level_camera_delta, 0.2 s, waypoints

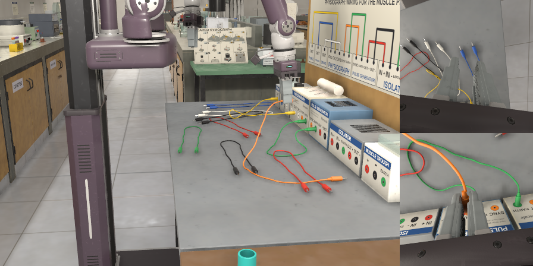R 268 290 1392, 10 100 1, -10 0 99, 11. L -32 169 1972, 0 98 -19, 34 17 92, 24. Base. Camera 1217, 0 28 96, 100 1 0

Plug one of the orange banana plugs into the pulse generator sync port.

R517546548501500499489 L500500500500500500500 B500500500
